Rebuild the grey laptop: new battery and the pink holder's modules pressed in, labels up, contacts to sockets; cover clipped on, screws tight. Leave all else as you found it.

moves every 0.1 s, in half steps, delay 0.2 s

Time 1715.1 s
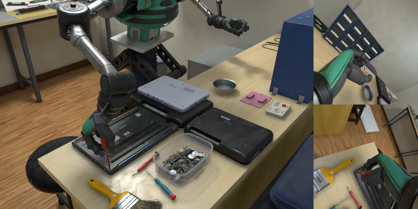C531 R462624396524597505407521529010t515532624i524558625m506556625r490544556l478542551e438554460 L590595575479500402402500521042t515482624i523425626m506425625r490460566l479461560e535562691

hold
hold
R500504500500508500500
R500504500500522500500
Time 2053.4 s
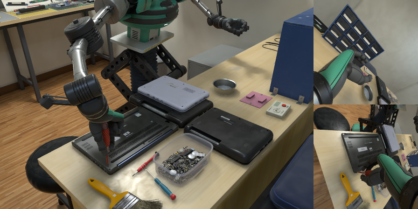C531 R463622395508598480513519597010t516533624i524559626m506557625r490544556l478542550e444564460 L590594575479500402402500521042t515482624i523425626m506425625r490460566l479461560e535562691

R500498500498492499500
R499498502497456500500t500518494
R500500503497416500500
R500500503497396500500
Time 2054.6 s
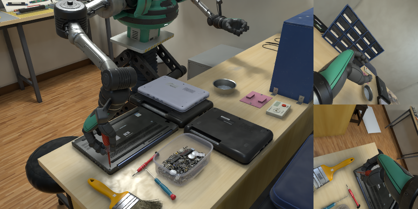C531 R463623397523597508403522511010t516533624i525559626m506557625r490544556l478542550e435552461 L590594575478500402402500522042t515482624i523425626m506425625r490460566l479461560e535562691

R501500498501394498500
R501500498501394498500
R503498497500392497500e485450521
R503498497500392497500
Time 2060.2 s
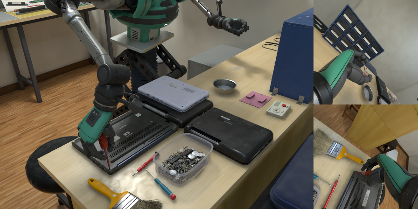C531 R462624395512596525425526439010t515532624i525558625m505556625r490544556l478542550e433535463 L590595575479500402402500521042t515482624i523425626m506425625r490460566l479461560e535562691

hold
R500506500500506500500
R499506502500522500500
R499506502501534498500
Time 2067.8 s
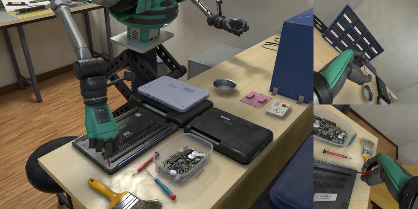C531 R463623395479596517546525415010t515532624i524558625m505556625r490544556l478542550e426526470 L590595575479500402402500521042t515482624i523425626m506425625r490460566l479461560e535562691

hold
R500500500
R500504500
hold
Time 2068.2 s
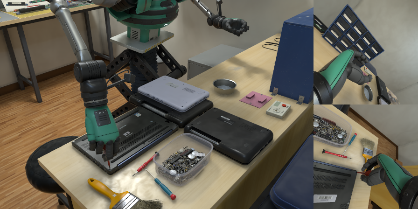C531 R463624394479596517546525415010t515532624i524558625m505556625r490544556l478542550e426527469 L590594575479500402402500521042t515482624i523425626m506425625r490460566l479461560e535562691

hold
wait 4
R498500499
R498498499
hold
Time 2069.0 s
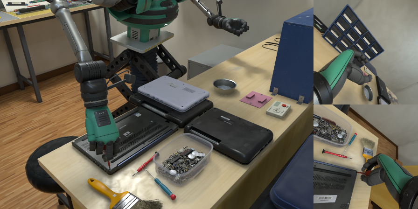C531 R463624394479596517546525415010t515532624i524558625m505556625r490544556l478542550e426527469 L590595575479500402402500521042t515482624i523425626m506425625r490460566l479461560e535562691

hold
R500500500
R500502500
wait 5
R500500500
R500498500
R502498501
hold
R500500500
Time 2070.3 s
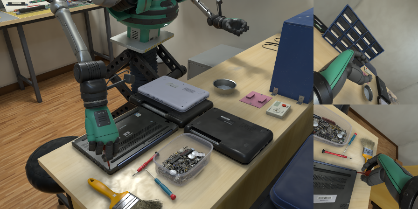C531 R463624394479596517546525415010t515532624i524558625m505556625r490544556l478542550e426527469 L590595575479500402402500521042t515482624i523425626m506425625r490460566l479461560e535562691

R500502500
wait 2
R498502499500512500500
R498504499500526500500
R498504499500534500500
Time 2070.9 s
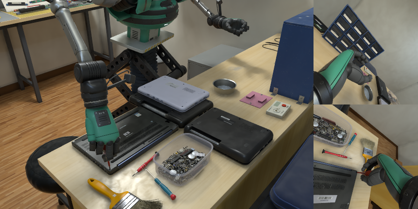C531 R463624394479596517545525414010t515532624i524558625m505556625r490544556l478542550e426527469 L590594575479500402402500521042t515482624i523425626m506425625r490460566l479461560e535562691

R498504499500534500500
R496504499500534500500
R496504499500534500500
R497504500500534500500
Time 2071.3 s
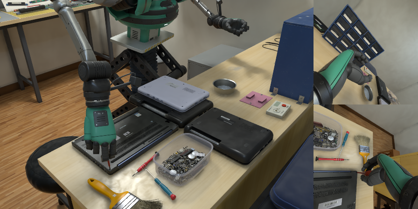C531 R463624394484596521524524406010t515532625i524558625m505556625r490544556l478542550e428526468 L590595575479500402402500521042t515482624i523425626m506425625r490460566l479461560e535562691

R497504500502534501500
R497504500502534501500e502510494
R497504500500532500500
R498504499500520500500
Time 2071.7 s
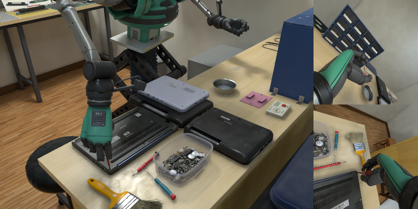C531 R462624394489596524500525403010t515532624i524558625m505556625r490544556l478542550e430526468 L590595575479500402402500521042t515482624i523425626m506425625r490460566l479461560e535562691

R500504500
hold
hold
R499506502500514500500
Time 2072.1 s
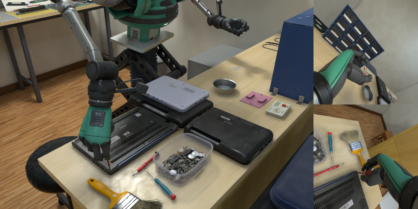C531 R462624394492596525489524404010t515532625i524558625m505556625r490544556l478542550e430527467 L590595575479500402402500521042t515482624i523425626m506425625r490460566l479461560e535562691

R497506503500528500500
R497506503500534500500
R499506502502534501500
R499506502503534500500
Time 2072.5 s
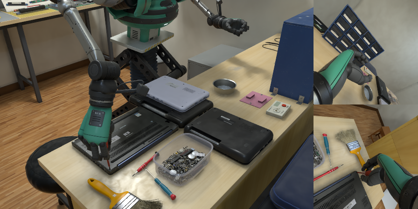C531 R462624394496597526477524406010t515532624i524558625m505556625r490544556l478542550e430527467 L590595575479500402402500521042t515482624i523425626m506425625r490460566l479461560e535562691

R496506502503534500500
R497506503500534500500
R497506503500534500500
R497506503502534501500
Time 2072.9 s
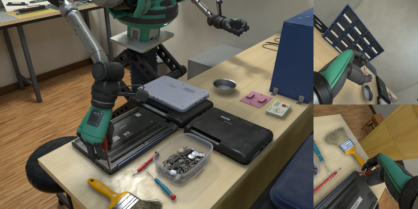C531 R462624394502596527454525414010t515532624i524558625m505556625r490544556l478542550e431529466 L590595575479500402402500521042t515482624i523425626m506425625r490460566l479461560e535562691

R499506502502532501500
R499506502502520501500
hold
hold
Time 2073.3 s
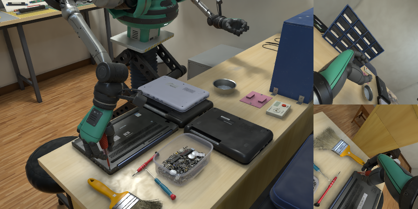C531 R462624395508596525436524427010t515532624i524558625m505556625r490544556l478542550e432531464 L590595575479500402402500521042t515482624i523425626m506425625r490460566l479461560e535562691

R499506502500514500500
R497506503501528498500
R497506503503534500500
R499508502502534501500
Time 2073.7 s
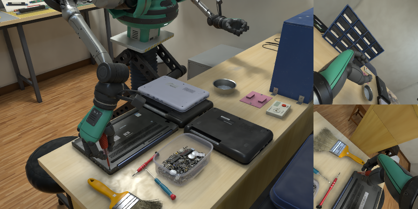C531 R462624395510597524431524432010t515532624i524558625m505556625r490544556l478542550e432532464 L590595575479500402402500521042t515482624i523425626m506425625r490460566l479461560e535562691

R497508503502534501500
R499508504500534500500
R497508503500534500500
R499508502502532501500
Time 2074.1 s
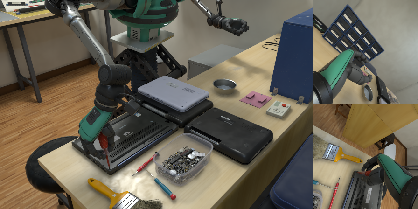C531 R461624395516596521416525451010t515532624i524558625m505556625r490544556l478542550e432536463 L590595575479500402402500521042t515482624i523425626m506425625r490460566l479461560e535562691

R499508502503526500500
R500508503503518500500
R500508503500512500500
R498500499500498500500t502518494i498491497m501495498
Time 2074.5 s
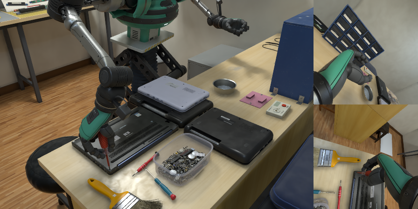C531 R461624395520596518408525469010t514532624i524558625m505556625r490544556l478542550e433540462 L590595575479500402402500521042t515482624i523425626m506425625r490460566l479461560e535562691

hold
hold
hold
hold
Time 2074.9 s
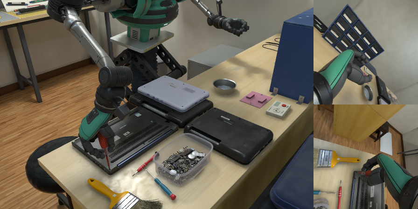C531 R461624395520596518408525469010t515532624i524558625m507557625r490544556l478542550e433540462 L590594575478500402402500522042t515482624i523425626m506425625r490460566l479461560e535562691

R501498498500484500500
R503494497500470500500
R503490497500462500500
R503490500500464500500
R503492500498478499500
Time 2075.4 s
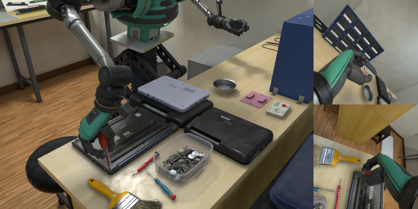C531 R461624395518596520412525460010t515532624i524558625m507557625r490544556l478542550e433538463 L590594575479500402402500521042t515482624i523425626m506425625r490460566l479461560e535562691

R500496500
hold
hold
R500502500500486500500
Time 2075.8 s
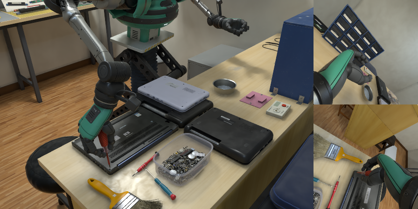C531 R462623395515596523420525445010t515532624i524558625m507557625r490544556l478542550e432534464 L590594575479500402402500521042t515482624i523425626m506425625r490460566l479461560e535562691

R501504498500472500500
R501504498500466500500
R500502497500468500500
R500502500499480502500
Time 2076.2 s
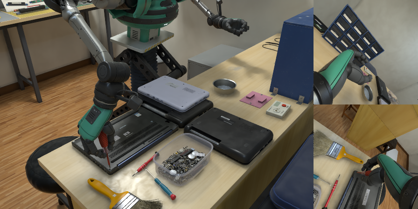C531 R462623395512596524426525438010t515532624i524558625m507557625r490544556l478542550e432533464 L590594575479500402402500521042t515482624i523425626m506425625r490460566l479461560e535562691

R500500500
R500500500500498500500
hold
Rt502518494i498491497
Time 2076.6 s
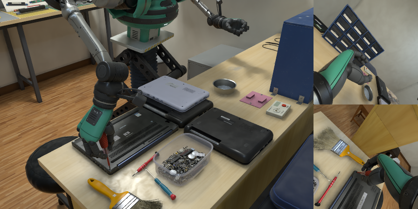C531 R462624395508596526436525427010t515532624i524558625m507557625r490544556l478542550e432531464 L590594575479500402402500521042t515482624i523425626m506425625r490460566l479461560e535562691

Rt502520493i498490497m499494497
R500502500t502522492i498489496m499493497
R500504500m500493496
R500504500
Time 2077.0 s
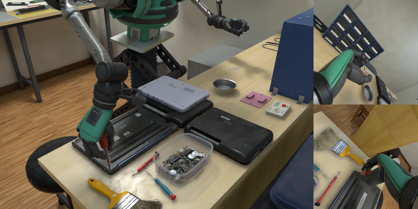C531 R462624395508596526437525427010t516532624i524558626m506557625r490544556l478542550e432531464 L590594575479500402402500521042t515482624i523425626m506425625r490460566l479461560e535562691

hold
Rm499493497
hold
hold
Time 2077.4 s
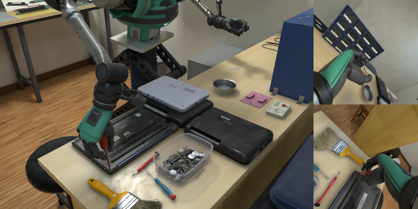C531 R462624395508596526437525427010t516533624i524558626m506557625r490544556l478542550e432532464 L590595575479500402402500521042t515482624i523425626m506425625r490460566l479461560e535562691

hold
R499502502
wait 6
R502500501
hold
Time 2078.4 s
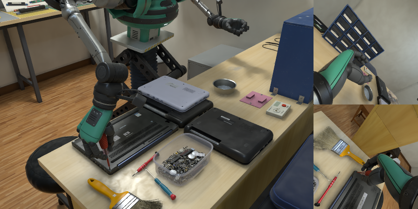C531 R462624395508596526437525427010t516533624i524558626m506556625r490544556l478542550e432531464 L590595575479500402402500521042t515482624i523425626m506425625r490460566l479461560e535562691

hold
hold
R499506502500518500500
R499510502500530500500t503522491i497488495
R499510502500524500500
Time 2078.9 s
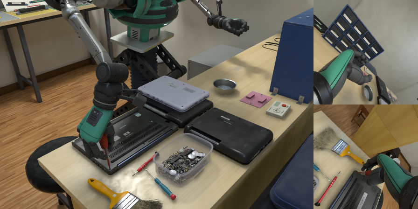C531 R462624395508596526437525427010t516533624i524558626m506557625r490544556l478542550e432531464 L590594575479500402402500521042t515482624i523425626m506425625r490460566l479461560e535562691

hold
hold
R499510502503516500500
R499512502503530500500
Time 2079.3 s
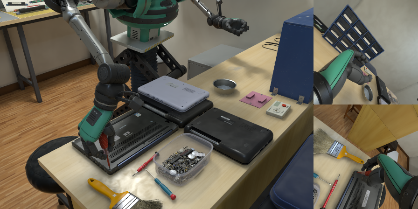C531 R462624395512596524426524437009t516533624i524558625m506556625r490544556l478542550e432534464 L590595575479500402402500521042t515482624i523425626m506425625r490460566l479461560e535562691

R499512502500524500500
hold
hold
R502512501502516501500
